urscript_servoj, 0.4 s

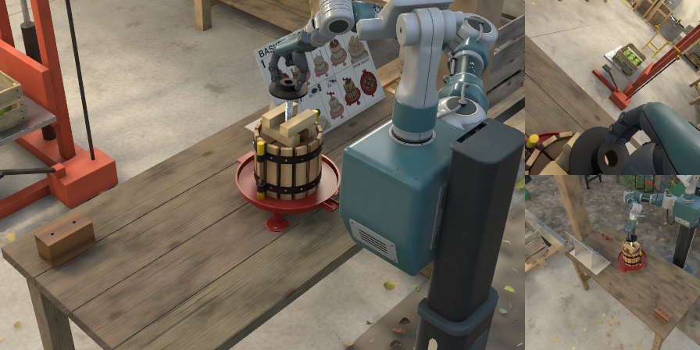R joints 96 64 -76 119 76 -78 45, 513 -184 343, 0 2 -100, 98 18 1, 33, tips 15 23 124, 24 70 125, 6 71 125, -10 42 56, -22 42 51. Torso joints 650. Base. Camera -573 988 1258, 57 -57 -59, -71 -71 0
servoj([1.6698, 1.1215, -1.3327, 2.0741, 1.3196, -1.3587, 0.7926])
rq_move(168)
set_thumb([0.015, 0.023, 0.124])
set_index([0.024, 0.070, 0.125])
set_middle([0.006, 0.071, 0.125])
set_ring([-0.010, 0.042, 0.056])
set_little([-0.022, 0.042, 0.051])
set_torso([0.650])
set_base([0.000, 0.000, 0.0000])

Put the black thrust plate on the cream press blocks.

servoj([1.6612, 1.1257, -1.3377, 2.0797, 1.3085, -1.3590, 0.7902])
rq_move(207)
set_thumb([0.016, 0.041, 0.120])
set_index([0.022, 0.060, 0.123])
set_middle([0.006, 0.062, 0.122])
set_ring([-0.010, 0.042, 0.057])
set_little([-0.022, 0.042, 0.050])
set_base([0.000, 0.000, 0.0003])
